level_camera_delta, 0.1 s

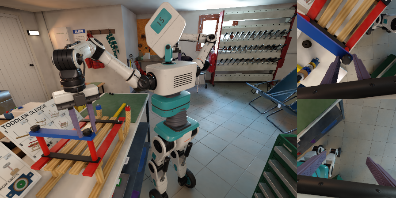R 234 236 1318, 0 100 0, 82 0 57, 128. L -243 302 415, 0 100 0, 79 0 61, 40. Base. Camera 602, -2 40 92, 100 4 0

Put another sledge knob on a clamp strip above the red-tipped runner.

L500498500500500500500 B500500500
